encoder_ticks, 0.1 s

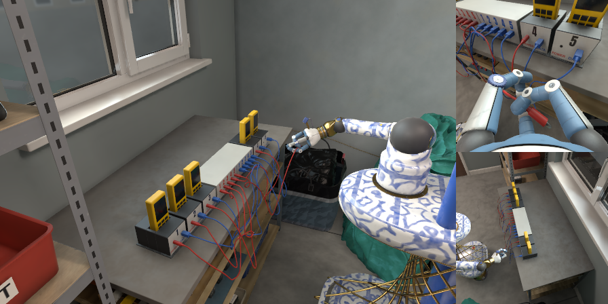R joints 105 111 84 89 134 -45 -134, 517 -303 817, 80 47 -38, 26 -84 -49, 17, tips 0 -8 141, -18 -10 95, -12 -18 140. Torso joints 523. Base. Camera 136 1001 1501, 42 -78 -47, -89 -46 -4
3242,3310,3000,3062,3569,1535,520,17,0,-8,141,-18,-10,95,-12,-18,140,523,0,0,2048

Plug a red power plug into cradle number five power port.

3244,3309,2999,3068,3568,1538,522,18,0,-7,140,-18,-10,96,-1,-22,133,523,1,10,2048
